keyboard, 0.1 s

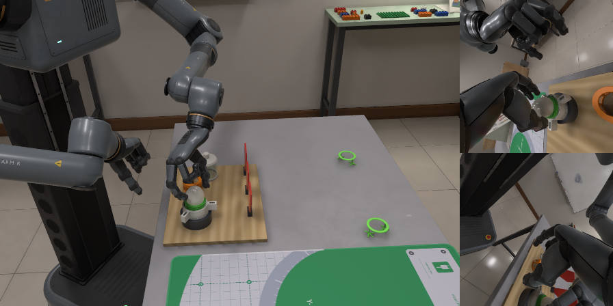R -236 559 756, 34 94 7, -8 -5 100, 44, tips 17 5 123, 27 87 125, 6 44 75, -13 40 66. L -105 568 720, 26 89 -36, 75 5 66, 51, tips 17 -13 124, 27 -80 125, 6 -81 125, -13 -40 66. Camera 1426, -2 55 83, 100 4 0

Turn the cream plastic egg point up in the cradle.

L> d3 r9 w4 q2 j1 x21 thumb 0 -3 0 index 0 3 0 middle 0 3 0
